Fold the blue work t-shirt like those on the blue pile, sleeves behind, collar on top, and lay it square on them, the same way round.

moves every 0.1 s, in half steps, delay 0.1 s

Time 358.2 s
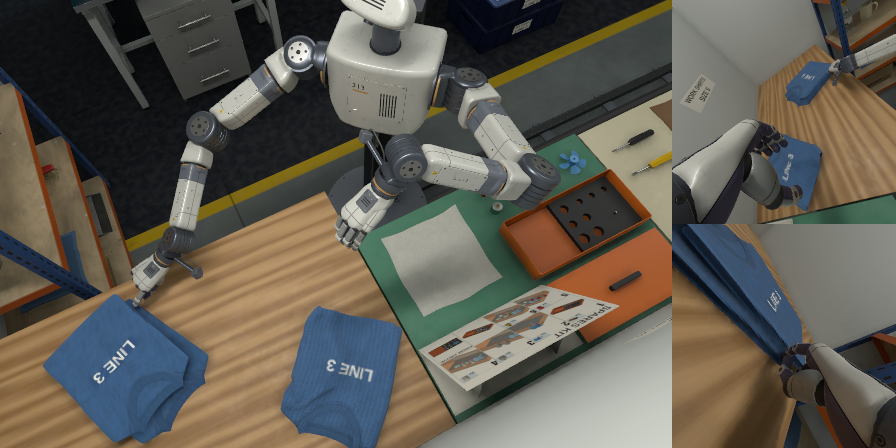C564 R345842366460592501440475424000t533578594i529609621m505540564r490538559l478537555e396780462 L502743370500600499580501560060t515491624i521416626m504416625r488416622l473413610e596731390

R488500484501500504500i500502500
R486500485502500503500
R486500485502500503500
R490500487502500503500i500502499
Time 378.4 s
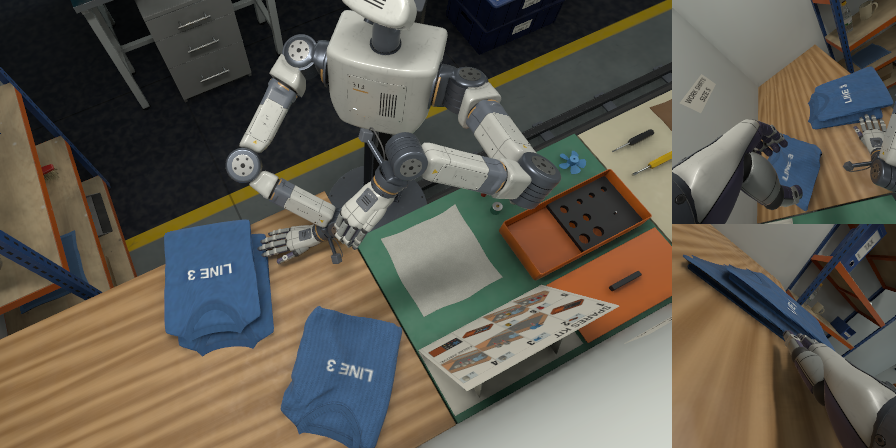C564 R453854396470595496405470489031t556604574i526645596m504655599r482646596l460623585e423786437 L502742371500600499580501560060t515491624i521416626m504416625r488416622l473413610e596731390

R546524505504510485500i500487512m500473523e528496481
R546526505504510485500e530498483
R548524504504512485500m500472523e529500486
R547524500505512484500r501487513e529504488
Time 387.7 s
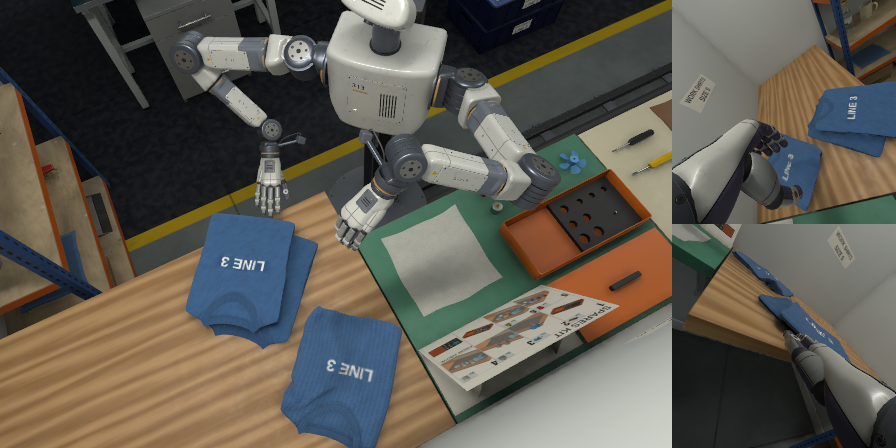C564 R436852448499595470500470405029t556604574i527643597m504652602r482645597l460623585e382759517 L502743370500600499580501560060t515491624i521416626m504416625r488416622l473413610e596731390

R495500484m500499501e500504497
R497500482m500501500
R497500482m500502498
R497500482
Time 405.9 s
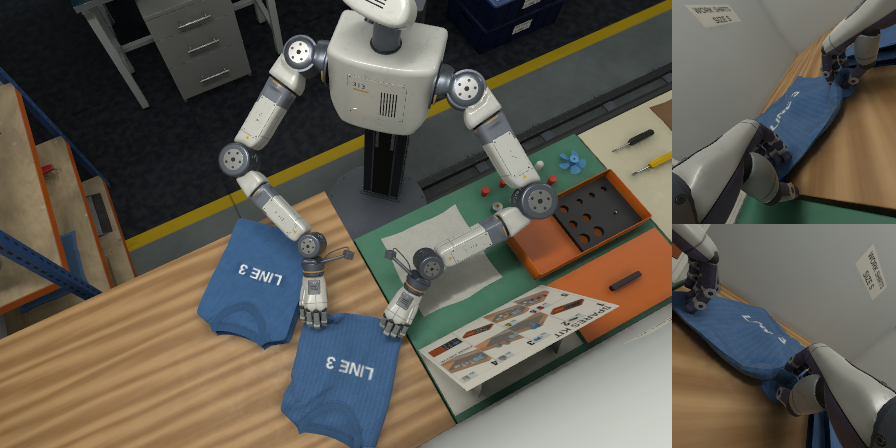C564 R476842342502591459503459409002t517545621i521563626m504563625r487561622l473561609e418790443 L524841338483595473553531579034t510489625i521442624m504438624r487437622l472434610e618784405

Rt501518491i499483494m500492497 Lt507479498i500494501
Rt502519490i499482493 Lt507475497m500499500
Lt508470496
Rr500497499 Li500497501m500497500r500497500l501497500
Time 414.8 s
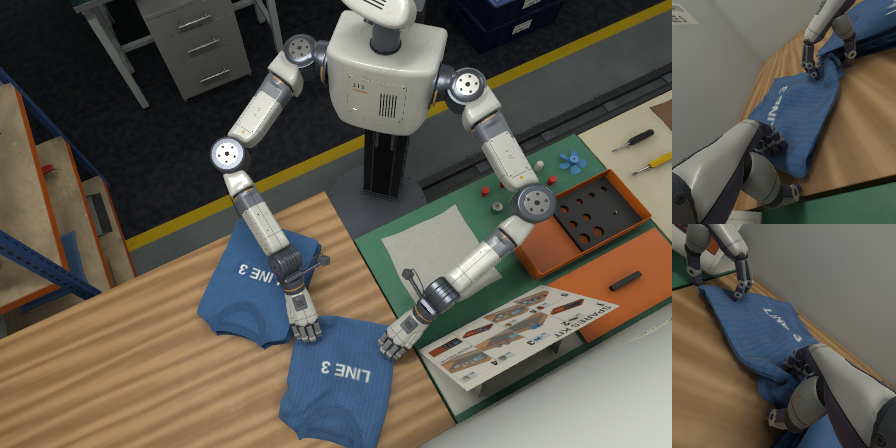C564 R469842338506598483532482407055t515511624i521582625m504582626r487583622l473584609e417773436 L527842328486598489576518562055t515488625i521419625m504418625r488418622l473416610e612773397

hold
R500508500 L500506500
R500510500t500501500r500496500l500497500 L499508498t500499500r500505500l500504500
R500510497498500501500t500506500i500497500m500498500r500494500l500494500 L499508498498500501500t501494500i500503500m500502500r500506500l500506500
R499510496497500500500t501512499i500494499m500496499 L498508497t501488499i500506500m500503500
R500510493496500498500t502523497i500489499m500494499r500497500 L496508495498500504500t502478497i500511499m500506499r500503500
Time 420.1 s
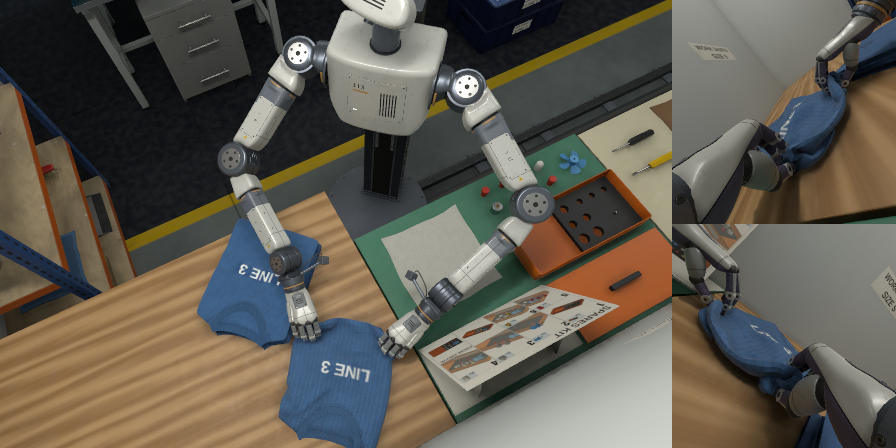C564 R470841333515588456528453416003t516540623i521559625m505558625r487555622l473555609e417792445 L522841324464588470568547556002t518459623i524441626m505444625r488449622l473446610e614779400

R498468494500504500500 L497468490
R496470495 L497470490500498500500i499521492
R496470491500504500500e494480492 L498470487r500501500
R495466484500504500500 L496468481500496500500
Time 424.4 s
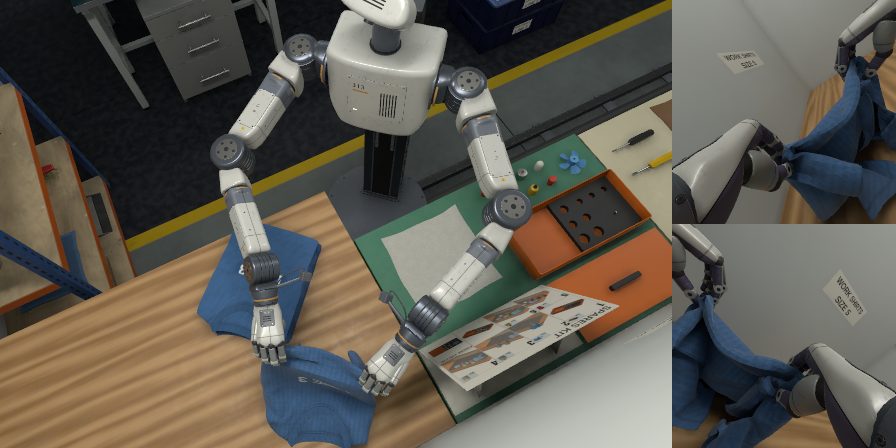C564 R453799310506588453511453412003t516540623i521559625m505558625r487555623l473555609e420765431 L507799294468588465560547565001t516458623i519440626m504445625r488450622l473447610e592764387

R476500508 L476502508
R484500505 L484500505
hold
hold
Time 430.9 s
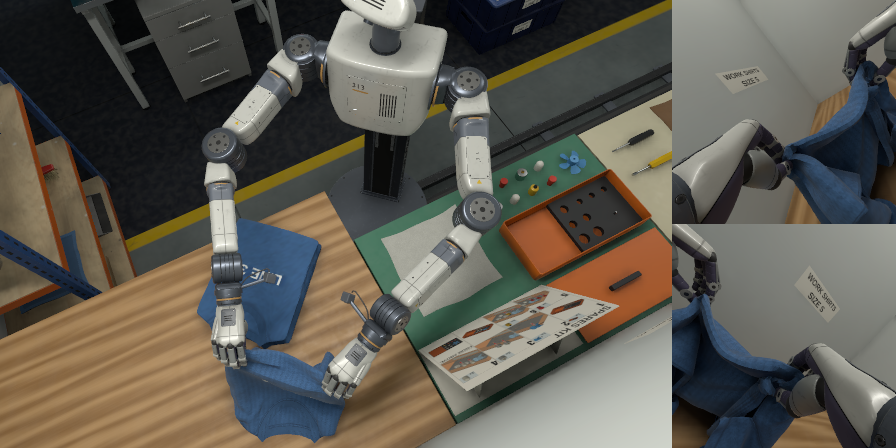C564 R431793306505583445507444417003t516540623i521559625m505558625r487555623l473555609e415762434 L485792291464583457554556563000t515455622i516440626m504448624r488451622l472449610e573763385

R466500511 L466496511
R466500511 L466496511
R468500511 L467498510
R479500506 L479498506
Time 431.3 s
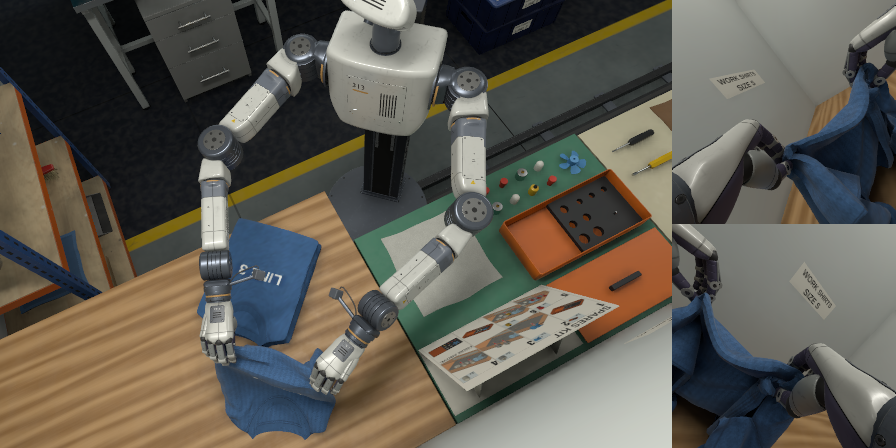C564 R424793308505583445508444417003t516540623i521559625m505558625r487555623l473555609e412762436 L478791293464583457554556563000t515455622i516440626m504448624r488451622l472449610e568763385

hold
hold
R503500500
hold
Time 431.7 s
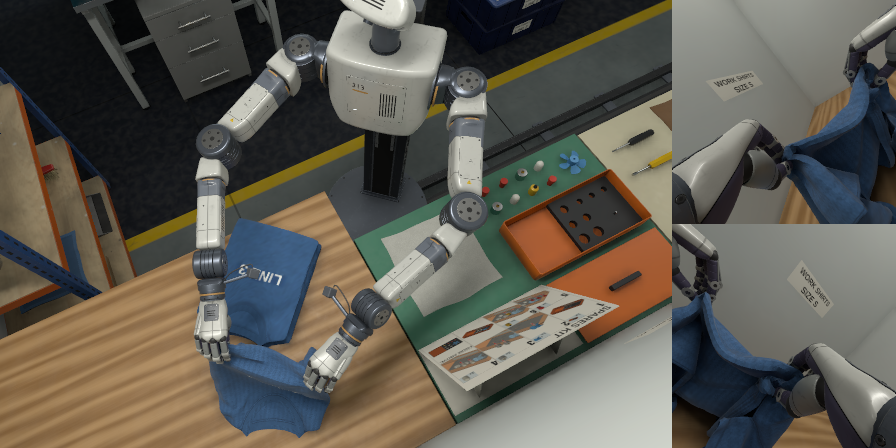C564 R422794309505583445508444417003t516540623i521559625m505558625r487555623l473555609e411763437 L475791294464583457554556563000t515455622i516440626m504448624r488451622l472449610e566763386

hold
hold
hold
R485498504 L486500505
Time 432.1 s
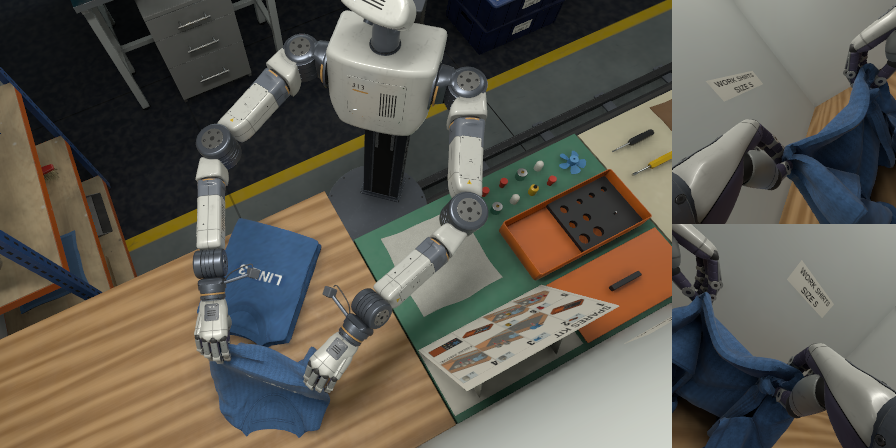C564 R422794309505583445508444417003t516540623i521559625m505558625r487555623l473555609e411763437 L475791294464583457554556563000t515455622i516440626m504448624r488451622l472449610e566763386

R472498509 L472498509500502500500
R461500512 L460498513
R461500512 L461498512
R461500512 L462500513
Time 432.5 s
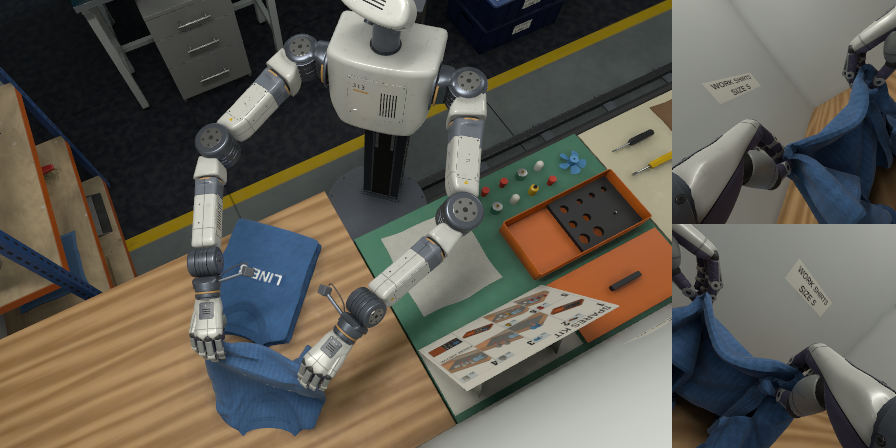C564 R417794310505583445508444417003t516540623i521559625m505558625r487555623l473555609e410764439 L471791295463583458555556562000t515455622i516440626m504448624r488451622l472449610e563763386

R464498512500502500500 L466500511
R464498512 L466498511
R463498510 L463498510500502500500
R461500512 L463498510
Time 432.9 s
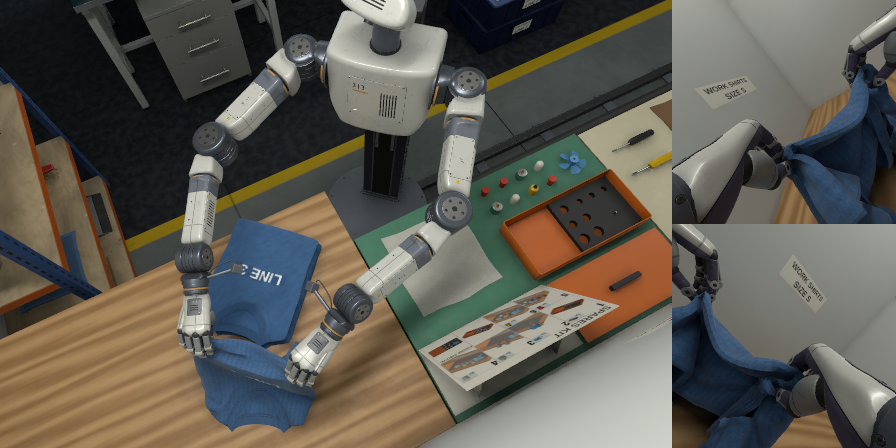C564 R410793313505583445507444417003t516540623i521559625m505558625r487555623l473555609e408765441 L463791298463583458555556562000t515455622i516440626m504448624r488451622l472449610e557764387

R463500510 L461498512
R461498512 L464498512
R466498511 L464498512e466490508
R464498512e493498508 L464498512
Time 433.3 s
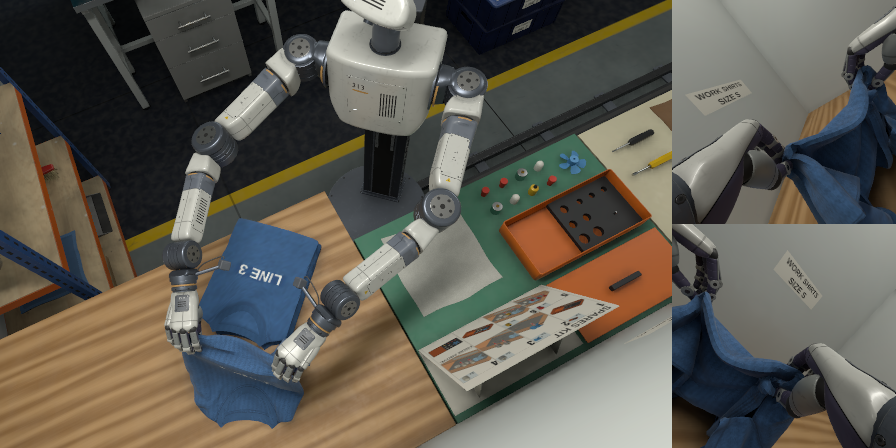C564 R402793315505583445507444417003t516540623i521559625m505558625r487555623l473555609e407767442 L456790300463583458555556562000t515455622i516440626m504448624r488451622l472449610e550763389

R464500512 L463498510500502500500
R461498512500502500500 L463498510
R461500512500502500500 L464500512
R463500510 L464498512
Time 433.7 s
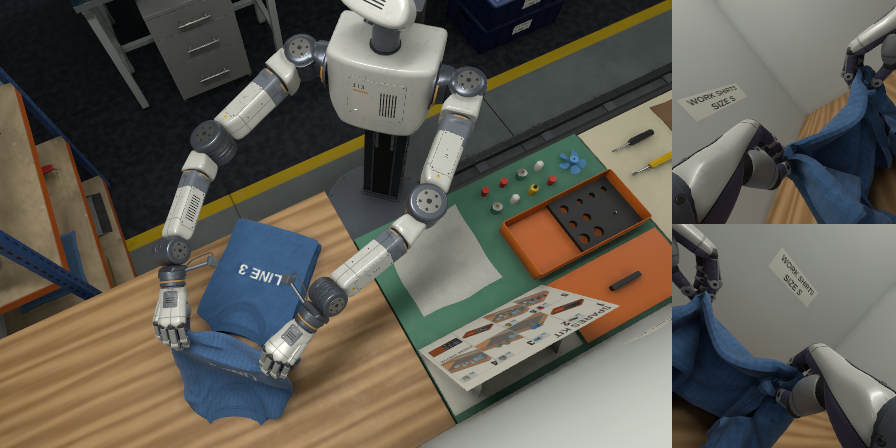C564 R394793317505583444506444417003t516540623i521559625m505558625r487555623l473555609e406767444 L448790302463583459556556561000t515455622i516440626m504448624r488451622l472449610e540761392

R464500512 L464498512
R464498512 L463498510
R464498512 L464498509500502500500
R478498507 L476498508
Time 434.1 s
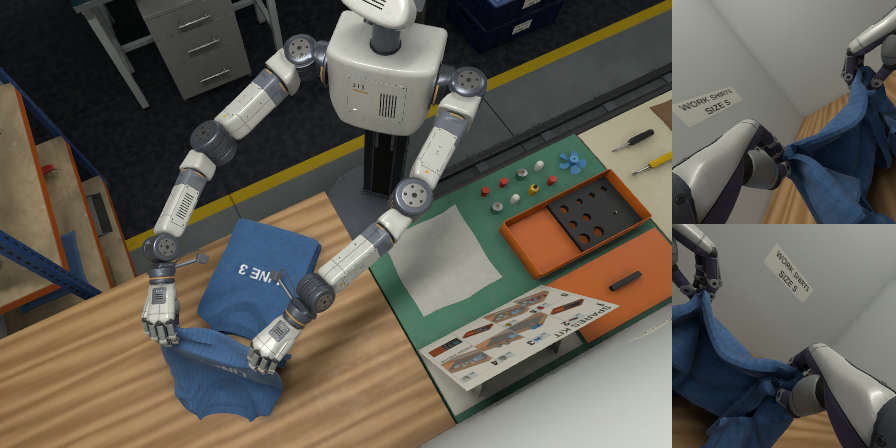C564 R388793319504583444506444417003t516540623i521559625m505558625r487555623l473555609e406768444 L441790305463583459556556561000t515455622i516440626m504448624r488451622l472449610e533760395

R491500502
L502502499
hold
hold
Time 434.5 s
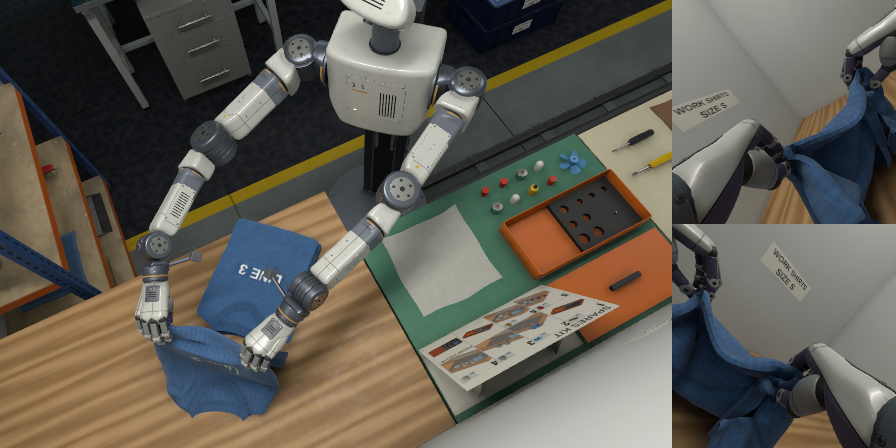C564 R385793320504583444506444417003t516540623i521559625m505558625r487555623l473555609e406767443 L438790305462583459556556561000t515455622i516440626m504448624r488451622l472449610e527759399

hold
hold
hold
hold
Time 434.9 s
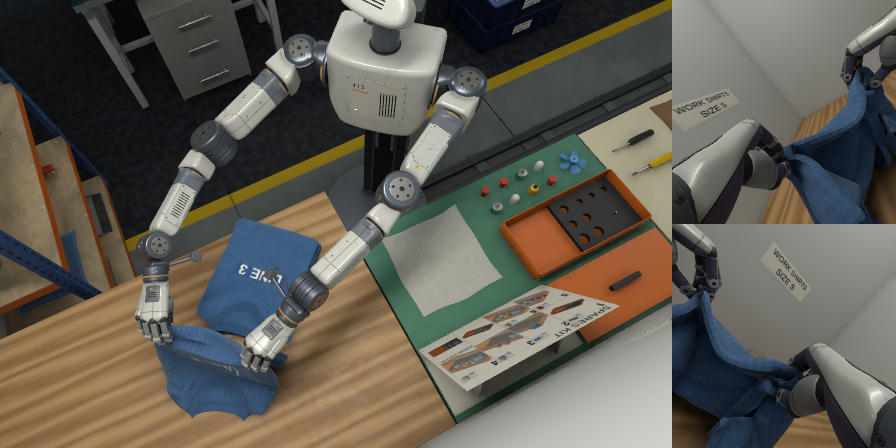C564 R385793320504583444506444417003t516540623i521559625m505558625r487555623l473555609e406767443 L438790306462583459556556561000t515455622i516440626m504448624r488451622l472449610e527759399

hold
hold
hold
hold
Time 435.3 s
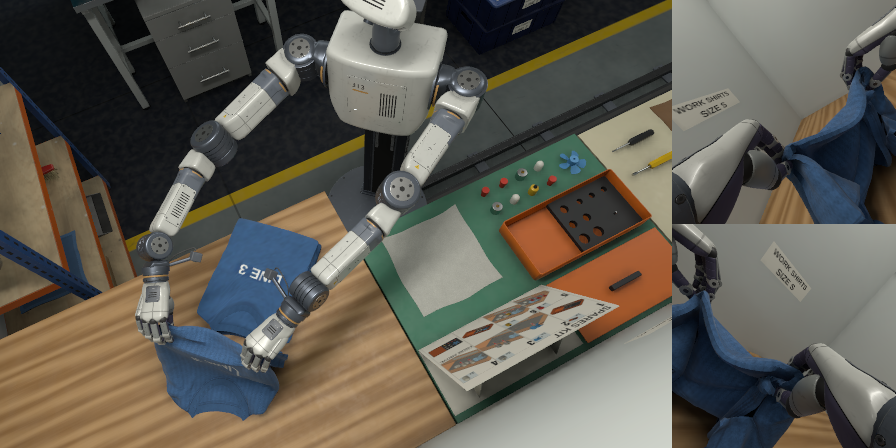C564 R385793320504583444506444417003t516540623i521559625m505558625r487555623l473555609e406767443 L438790305462583459556556561000t515455622i516440626m504448624r488451622l472449610e527759399

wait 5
R490496507500502500500 L492500506
R481494512498504501500 L484500515498502501500
R474492515497506500500 L476498521498504501500
R474494515497506500500 L476500521498504501500
R475492514497506500500 L476500518498504501500
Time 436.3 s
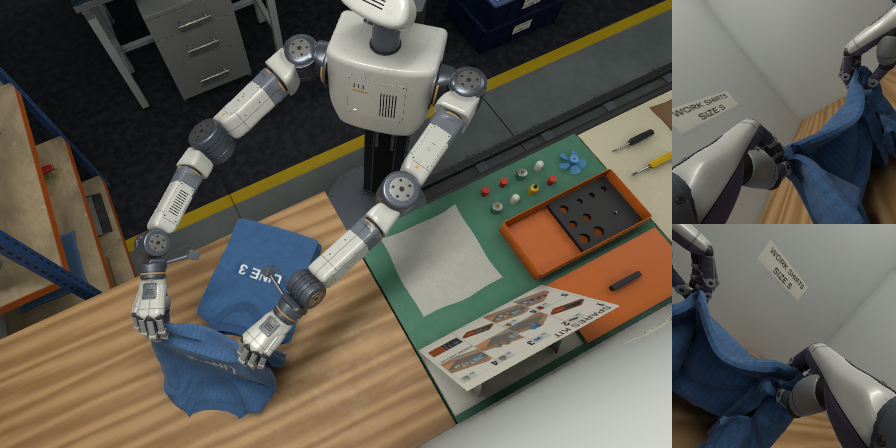C564 R382792322503583444504444418003t515540623i521559625m505558625r487555623l473555609e404768445 L435790308461583459557556560000t515455622i516440626m504448624r488451622l472449610e527760399

R476492515 L477500520498504501500
R476492515497504500500 L477498520498504501500
R475492516497506500500 L479500518498504501500
R475494514497506500500 L476500518500506503500
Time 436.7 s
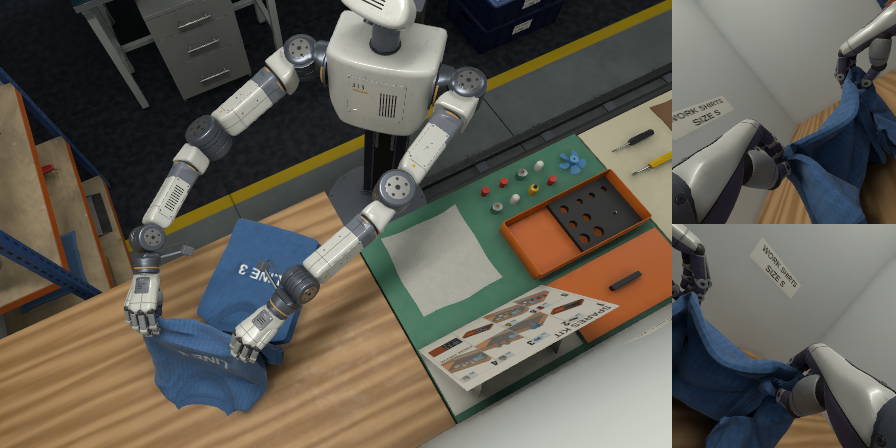C564 R377791325501582442502442418003t515540623i521559625m505558625r487555623l473555609e401768449 L431790311460582459558557558000t515455622i516440626m504448624r488451622l472449610e525760400

R477494512498506501500 L478500517
R484496509 L486500511498502501500
hold
hold
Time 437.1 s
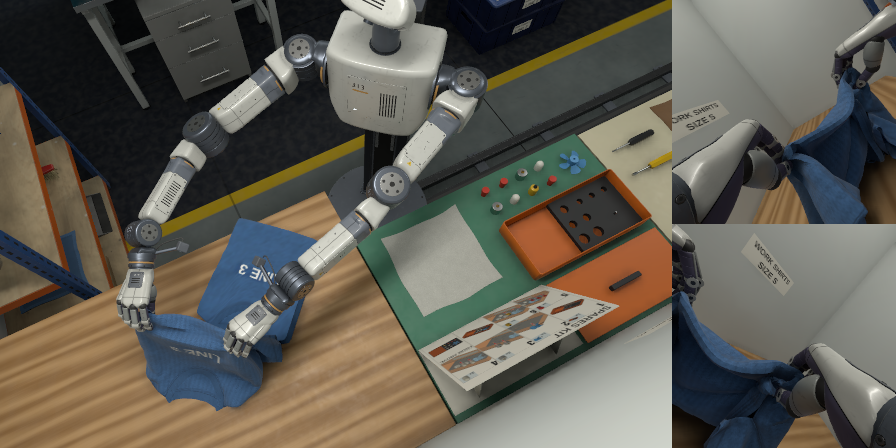C564 R372790327499581441499441419003t515540623i521559625m505558625r487555623l473555609e399768451 L426790315458581460559558556000t516455622i516440626m504448624r488451622l472449610e521760403

hold
hold
L498498501
hold
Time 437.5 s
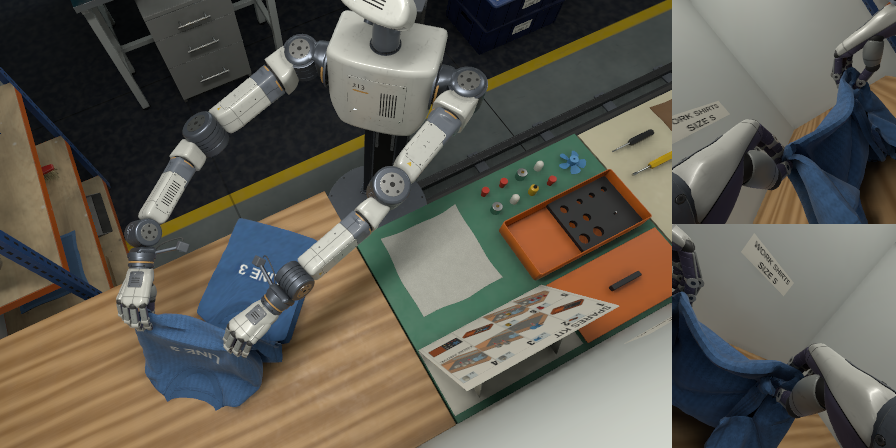C564 R372790327499581441499441419003t515540623i521559625m505558625r487555623l473555609e399768451 L427790314457581459559559556000t516455622i516440626m504448624r488451622l472449610e521760403

hold
R509494506502498499500e490490510 L506492505
R517490512 L517488512502500499500e567494450
R522486516503498500500 L526488515503500498500
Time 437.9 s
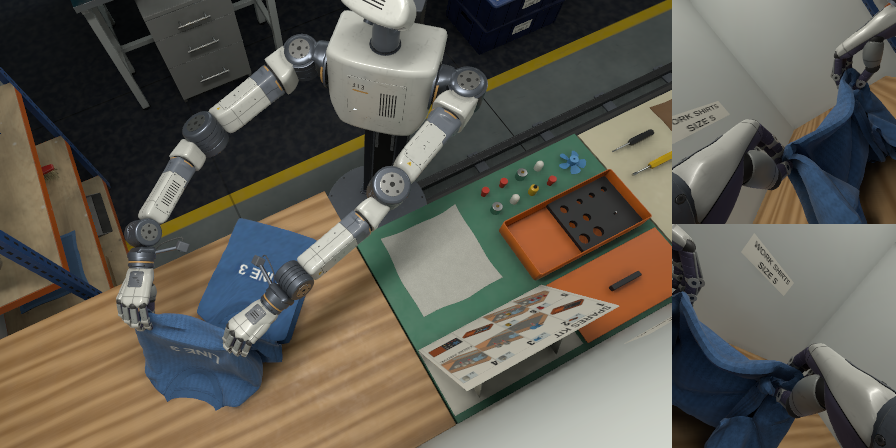C564 R373789327499581442499442419003t515540623i521559625m505558625r487555623l473555609e399767452 L426790315457581460559559555000t516455622i516440626m504448624r488451622l472449610e523760402

R526484518503496500500 L527486520
R526482521503496500500 L526482521503500498500
R525484524503496500500 L527482520
R528486524504496499500 L527484522503500498500
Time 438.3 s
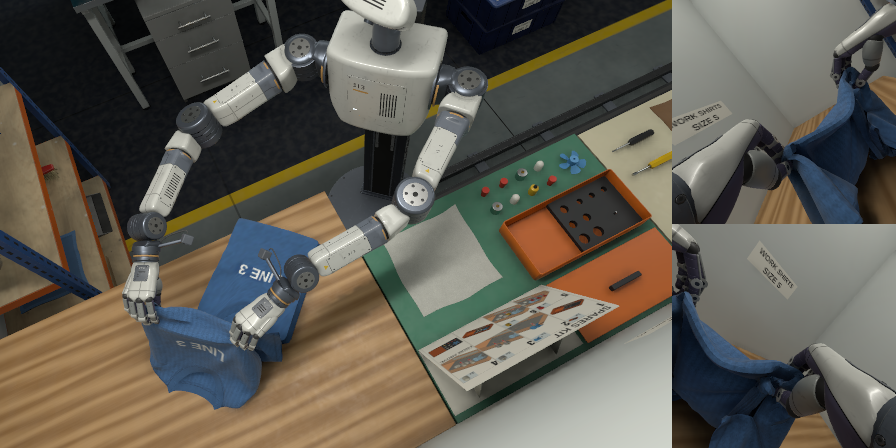C564 R377787331500582443501443418003t515540623i521559625m505558625r487555623l473555609e394764458 L432787318459582461560557556000t516455622i516440626m504448624r488451622l472449610e537759393

R529490528504496499500 L529488526
R528490531503496500500 L527488530503502498500
R527492532503494500500 L526490531
R527492532504494499500 L526490531503500498500
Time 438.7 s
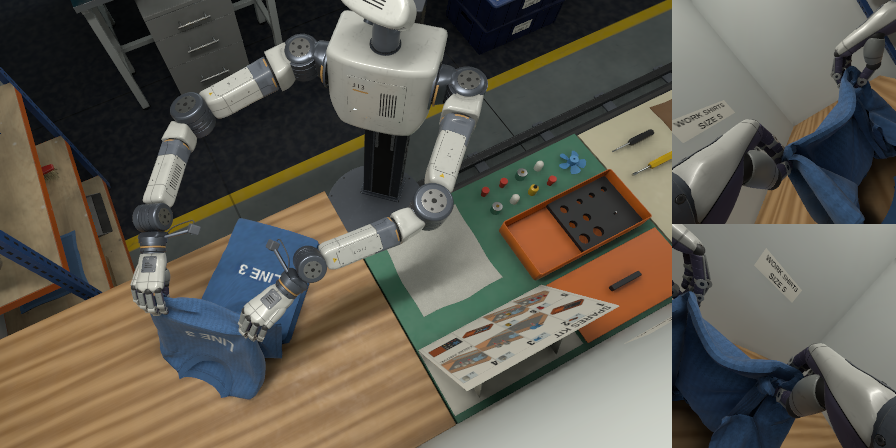C564 R383784336502584445503445416003t515540623i521559625m505558625r487555623l473555609e390762464 L437784323460583462561555557000t516455622i516440626m504448624r488451622l472449610e547759389

R528492534504494499500 L527492532503500498500
R525494534 L526494531503500498500
R524496535503496500500e485486534 L522496533503500498500
R519498536504496499500 L518500534502500496500
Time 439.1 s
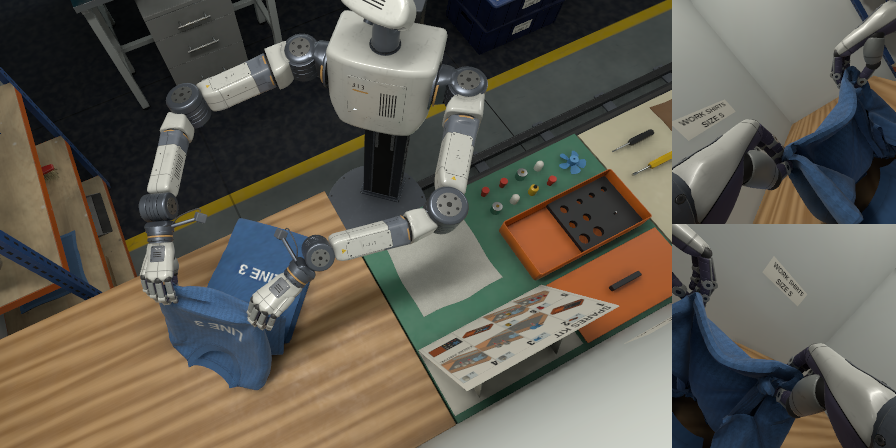C564 R388783343503585447506447415003t515540623i521559625m505558625r487555623l473555609e387760471 L442783330461585463561553558000t516455622i516440626m504448624r488451622l472449610e555759387

R518498537504496499500 L516500535502500496500
R516500535503496500500 L517500532503500498500
R519500536503496500500 L518498531503500498500
R516500528 L515500526
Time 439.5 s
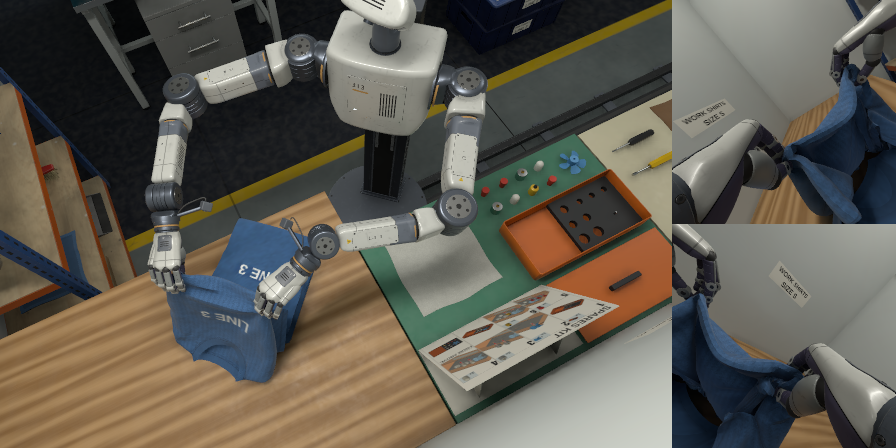C564 R392783350505586449508449414003t515540623i521559625m505558625r487555623l473555609e385758477 L446782336463586464562551559000t516455622i516440626m504448624r488451622l472449610e560760386

hold
hold
hold
hold
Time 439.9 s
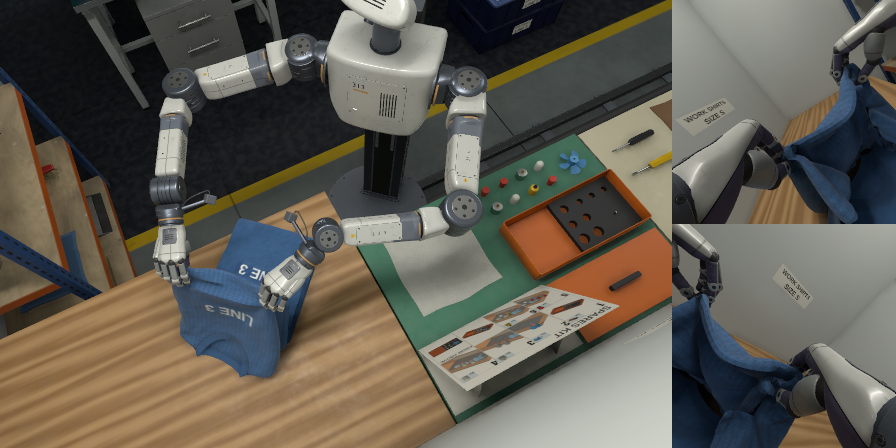C564 R394783354505586450509450414003t516540623i521559625m505558625r487555623l473555609e384758480 L448783340464586465563550559000t516455622i516440626m504448624r488451622l472449610e563761386

hold
L501498502
hold
hold
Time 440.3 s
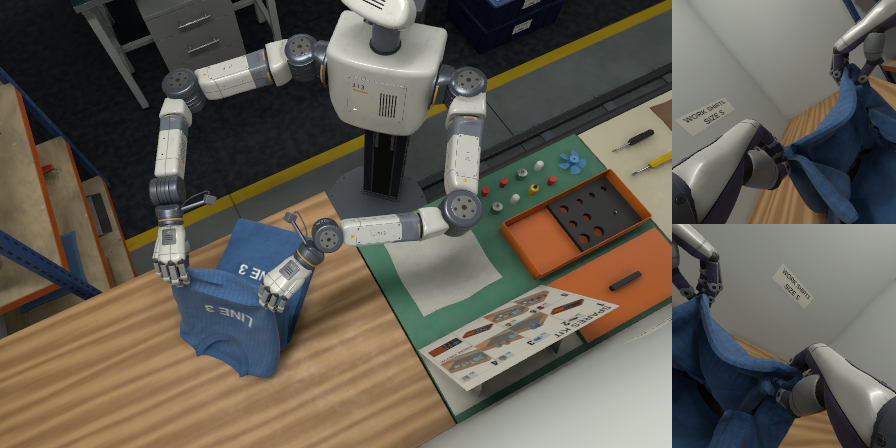C564 R394783354505586450509450414003t516540623i521559625m505558625r487555623l473555609e384758480 L448782340464586465563550559000t516455622i516440626m504448624r488451622l472449610e563761386

R506500508502498499500 L504500509
R516500521 L508500521502502499500
R522498529501496502500 L513502530
R524498532501496502500 L517500532
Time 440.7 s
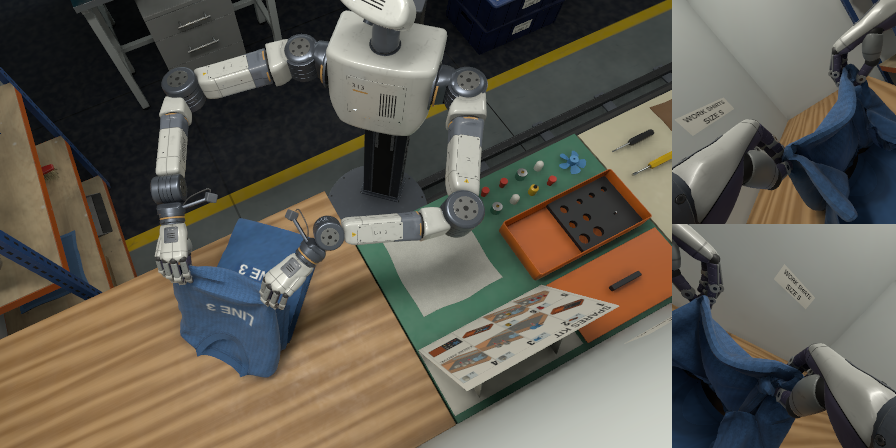C564 R396783356506587451510450414003t516540623i521559625m505558625r487555623l473555609e383758482 L449783342464587466564550559000t516455622i516440626m504448624r488451622l472449610e564761386

R523498530503496500500 L517502532e520496497
R524500529502496499500 L516502531502502499500e520494497
R524500529502496499500 L514502532e519498498
R523500530500496500500 L514502532502502499500e517504500
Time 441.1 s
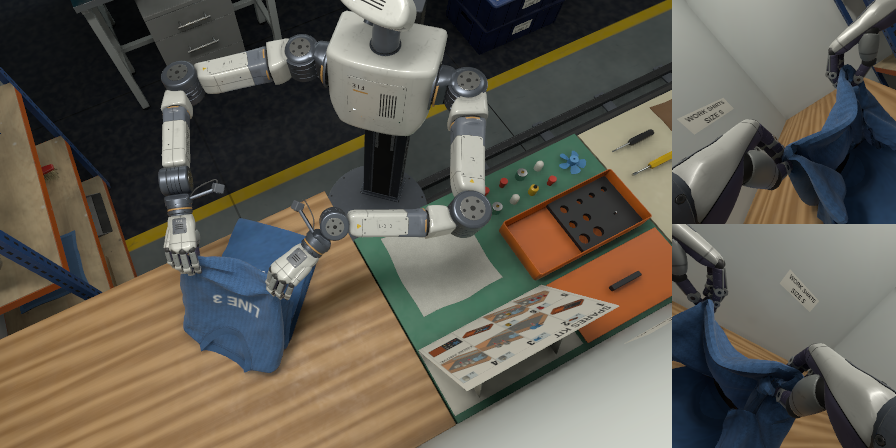C564 R401783363507587452513451414003t516540623i521559625m505558625r487555622l473555609e382757488 L452783349464587467564549559000t516455622i516440626m504448624r488451622l472449610e569761385

R520504530501496502500 L512504533e513506500
R514510529503496500500 L512508529502502499500
R513514528502496499500 L509512528
R512514529502496499500 L509516528
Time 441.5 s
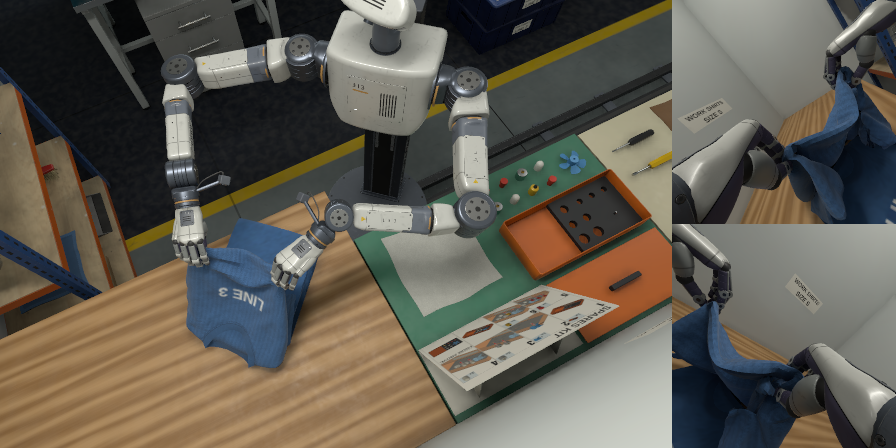C564 R404784368508588453515452413003t516540623i521559625m505558625r487555622l473555609e381756492 L454784354464587468565548559000t516455622i516440626m504448624r488451622l472449610e571762385

R512514529 L507514530
R512512529 L509512528500500497500
R512514529500496500500 L507512530
R512514529 L509514528502502499500
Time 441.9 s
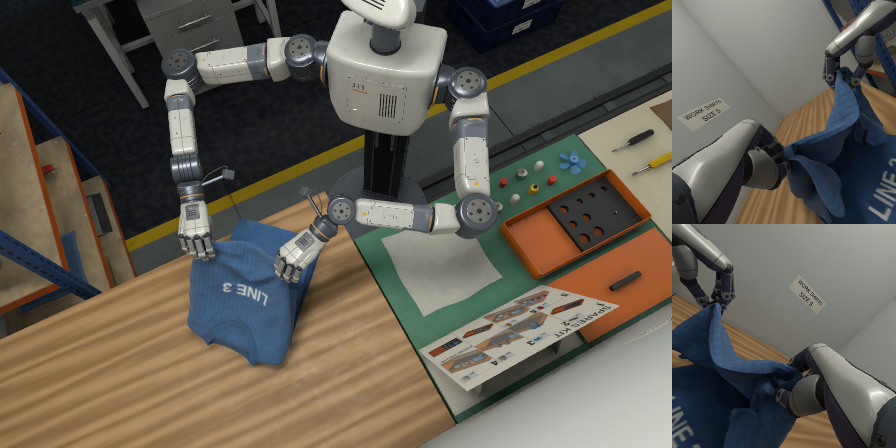C564 R407787374509588453516452414003t516540623i521559625m505558625r487555622l473555609e381757497 L456787360465588468566548559000t516455622i516440626m504448624r488451622l472449610e572765385

R510514527503496500500 L509514528
R512512526 L509512528
R507508520 L507508522
R506504511500498500500
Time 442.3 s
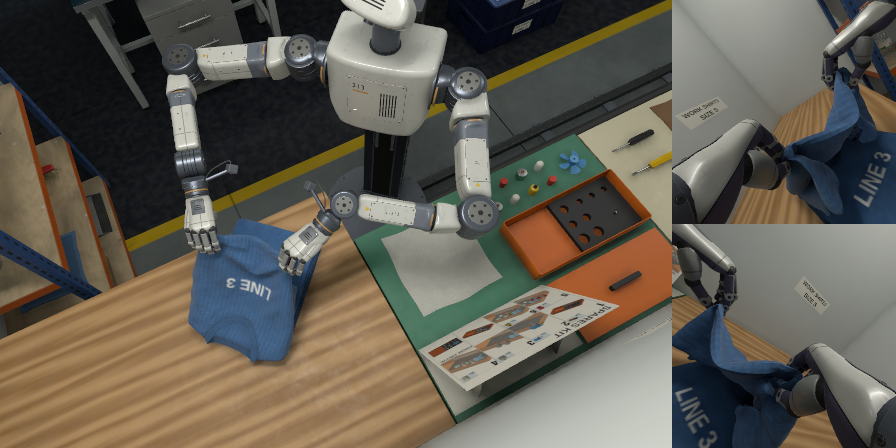C564 R409790379510588454518453413003t516540623i521559625m505558624r487555622l473555609e381756501 L458790366464588469566547558000t516455622i516440626m504448624r488451622l472449610e574767386

hold
R500500500
hold
L498500501
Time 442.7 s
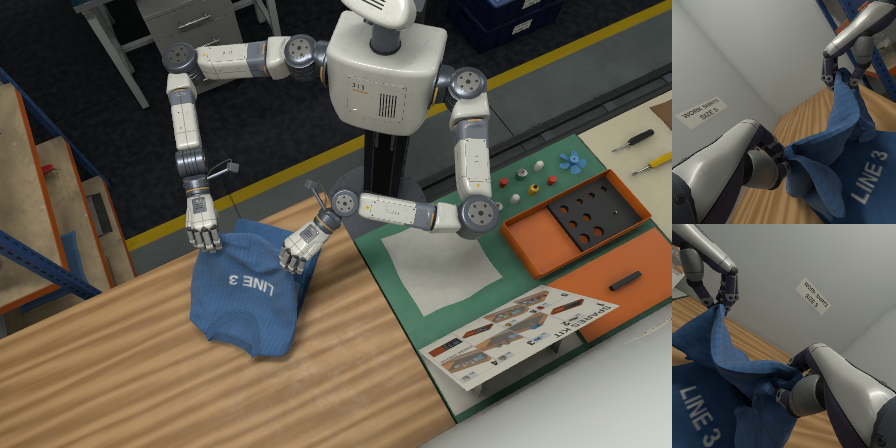C564 R409790380510588454519453414003t516540623i521559625m505558624r487555622l473555609e381756502 L458790366465588469566547558000t516455622i516440626m504448624r488451622l472449610e574768386

hold
R500500500
hold
L501500502
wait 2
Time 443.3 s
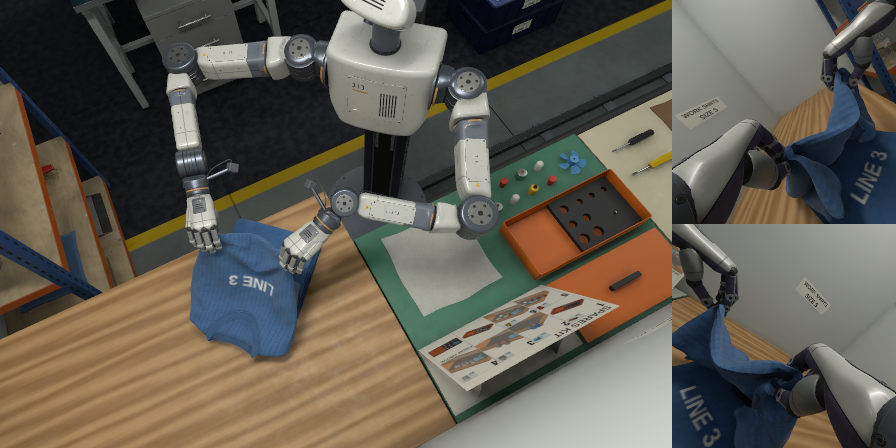C564 R409790380510588454519453414003t516540623i521559625m505558624r487555622l473555609e381756502 L458790367464588469566547558000t516455622i516440626m504448624r488451622l472449610e574768386

hold
R499506506496508501500 L501506504497494502500
R501510512490514500500 L503510510492486503500e490516503
R502514516487516500500 L504514515489482506500e484522505
R502512516487516500500 L504512515489480508500
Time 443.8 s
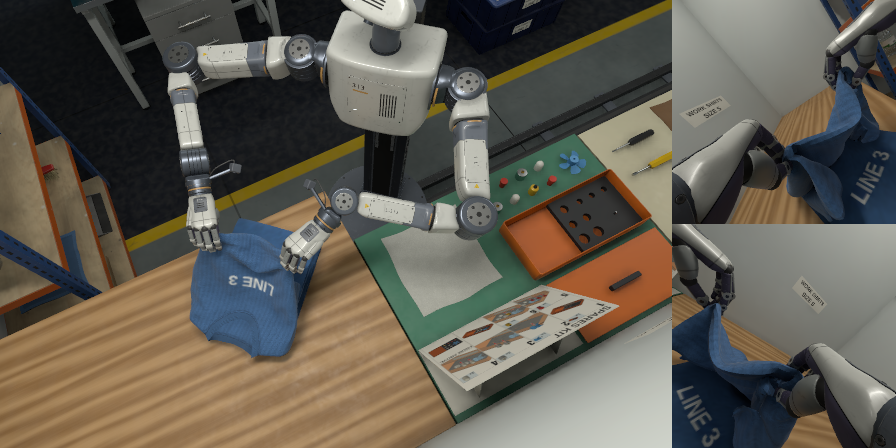C564 R409791380508587451515451414003t516540623i521559625m505558624r487555622l473555609e381757504 L458791367465587466563549560000t516455622i516440626m504448624r488451622l472449610e573770386

R501514514487518500500 L504514515490480507500
R501514514487518500500 L502512513490480507500
R501514514487518500500 L502514513490480507500
R499512516488516501500 L504514515490480507500
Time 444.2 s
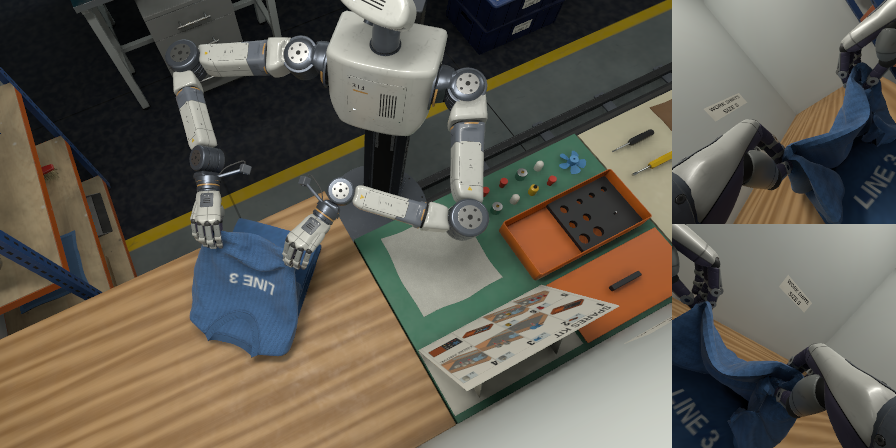C564 R409794383502582443505443418003t516540623i521559625m505558625r487555622l473555609e381759509 L459794370466582455552557564000t516455622i516440626m504448624r488451622l472449610e569775388

R501512514488516501500 L504514515489482506500
R501512514487518500500 L504514512489480506500
R502512513487518500500 L504514512490480507500
R502512513487518500500e501506502 L502514513490480507500e471520512
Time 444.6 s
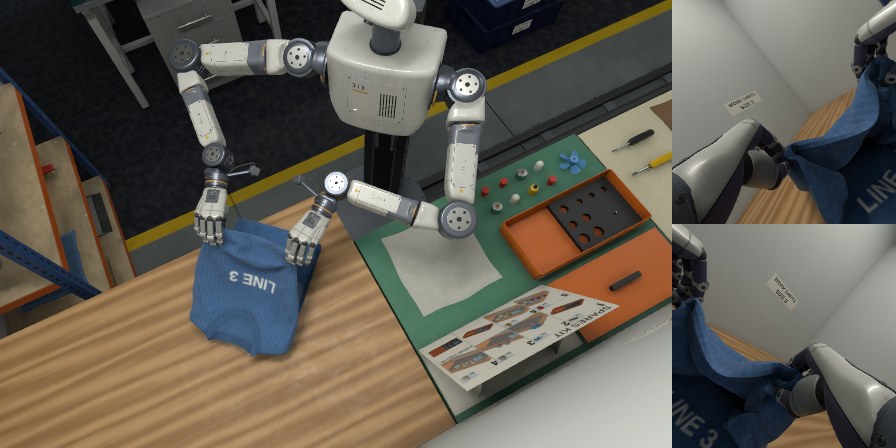C564 R409796386495578437496437423003t515540623i521559625m505558625r487555622l473555609e382762511 L459796372469577445540564566000t516455622i516440626m504448624r488451622l472449610e565781390

R501512512487516500500 L502514513490482507500e471516512
R500512513488516501500 L501512512489482506500
R502510509493510500500 L503508508492488503500
R501504504 L501504504
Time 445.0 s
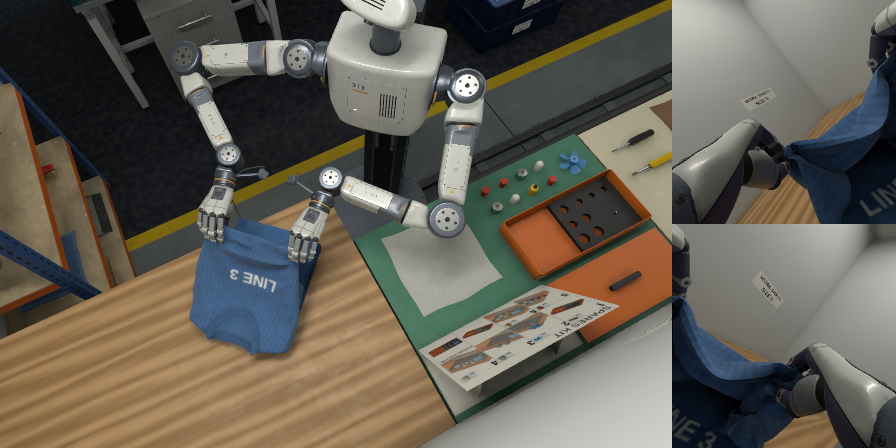C564 R409799388487572432487430429003t515540623i521559625m505558625r487555623l473555609e382764512 L460799374473572436528570566000t516455622i516440626m504448624r488451622l472449610e559785393

hold
L500500500
hold
hold
hold
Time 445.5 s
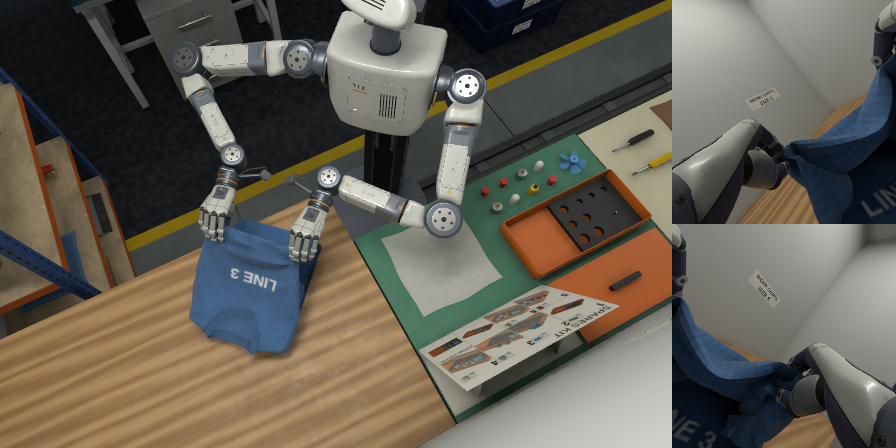C564 R409799389486571431486430430003t515540623i521559625m505558625r487555623l473555609e382764512 L460799375474571434527571565000t516455622i516440626m504448624r488451622l472449610e558786393

L502500499
hold
hold
L500498500
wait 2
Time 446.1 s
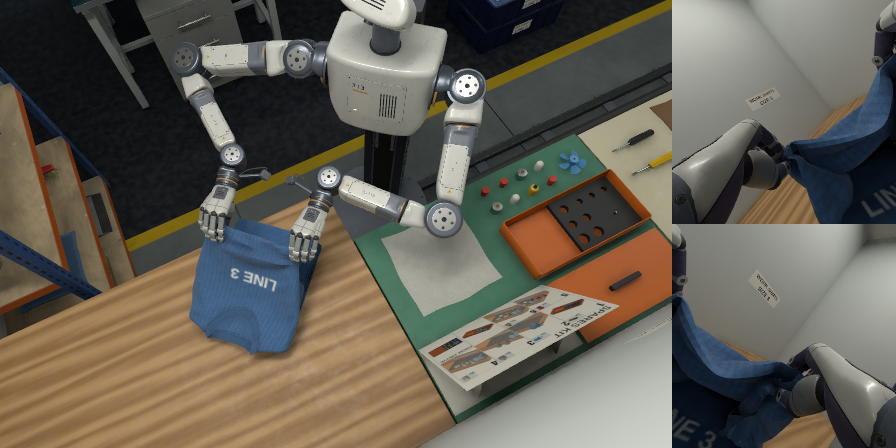C564 R409799389486571431486430430003t515540623i521559625m505558625r487555623l473555609e382764512 L460799374474571434527571565000t516455622i516440626m504448624r488451622l472449610e558785393

R497508510 L493510510
R496518521500498500500 L488518521500502500500
R493524528 L484524529
R492524526500496500500 L484522529500504500500
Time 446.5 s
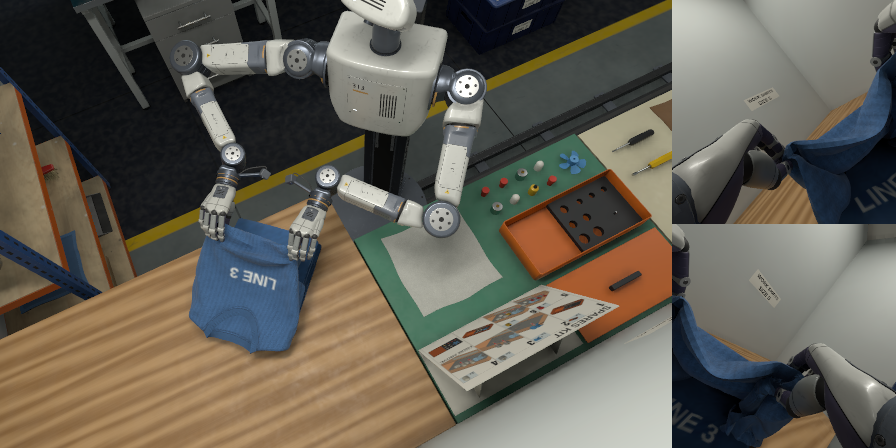C564 R408801391486571431486430430003t515540623i521559625m505558625r487555623l473555609e382763513 L459801377473571434527571565000t516455622i516440626m504448624r488451622l472449610e557787394

R494522525 L483524528
R495524524500496500500 L486524525500504500500
R498524521 L492526523e492510509
R499528518500496500500 L500526520501504502500e501508504
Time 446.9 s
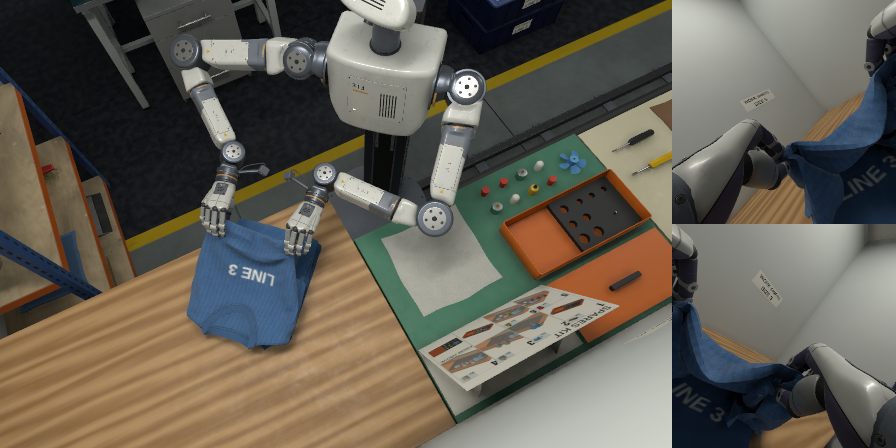C564 R407806396488571431488430430003t515540623i521559625m505558625r487555623l473555609e382761517 L456806382472571435529571565000t516455622i516440626m504448624r488451622l472449610e554790396

R501526514 L505526516
R502528513500496500500 L506528515500504500500
R504528515 L506528515
R504528515500496500500 L506528515500504500500
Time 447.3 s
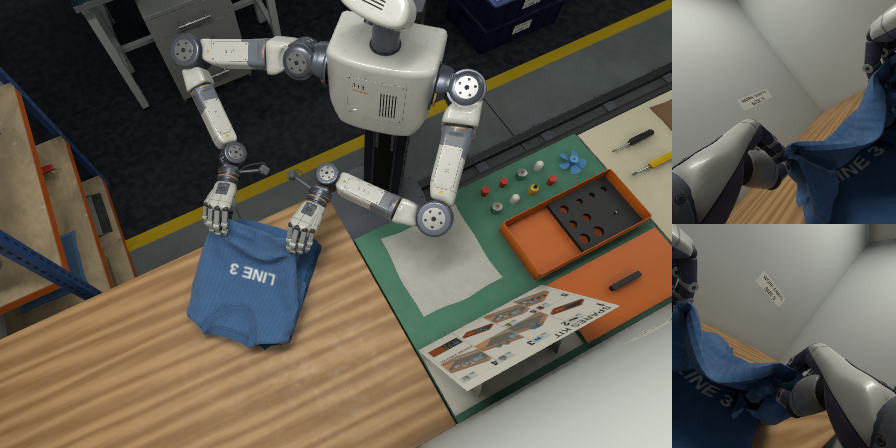C564 R407812399490571430490429430003t515540622i521559625m505558625r487555623l473555609e383760518 L457812386470571436530571564000t516455622i516440626m504448624r488451622l472449610e554792397

R504526515 L511526512502504499500
R504524512503496500500 L518526507503506498500
R506522511504496499500 L524524505
R506522508504496499500 L525522504504504499500e529502496
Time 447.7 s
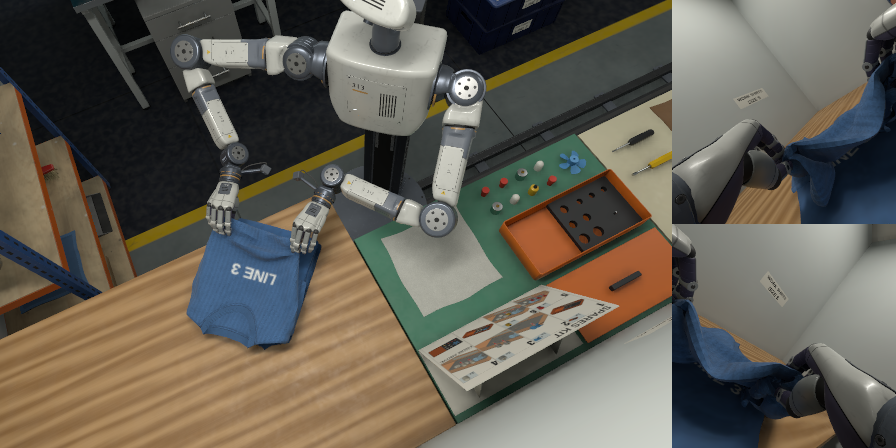C564 R408817402491571431492430429003t515540622i521559625m505558625r487555623l473555609e383761518 L459817388469572438533570564000t516455622i516440626m504448624r488451622l472449610e557795398

R506522511504496499500 L524522505504506499500e528498494
R506522511504496499500 L524522502503506498500
R504522509 L525524504503504498500
R506520508504498499500 L524524505503504498500
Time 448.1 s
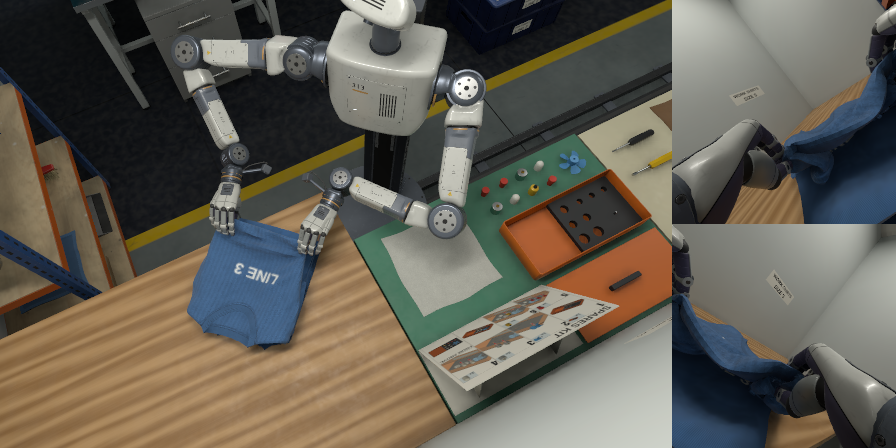C564 R409821404494573432493432427003t515540623i521559625m505558625r487555623l473555609e383761519 L464821389467573440536568564000t516455622i516440626m504448624r488451622l472449610e563795397

R504520509507496500500 L516522505506504498500
R504518509509494498500 L510520507508506497500
R503520508509496498500 L506518508509506496500
R503518508510496500500 L506518508508504494500
